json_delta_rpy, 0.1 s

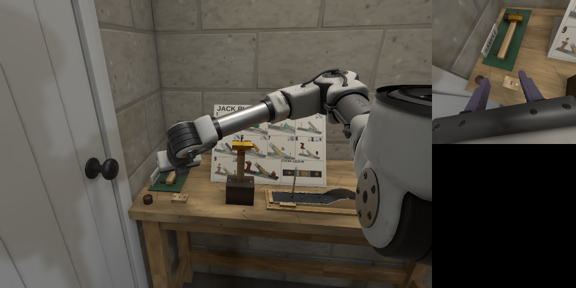R 785 27 952, 69 -17 -70, -24 -97 1, 54. Base. Camera 208 273 1294, 76 -52 -39, -57 -82 -1

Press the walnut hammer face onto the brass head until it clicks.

{"arm": {"position": {"x": 11.4, "y": 14.3, "z": -13.9}, "rotation": {"roll": -0.2, "pitch": 0.1, "yaw": 3.0}}}
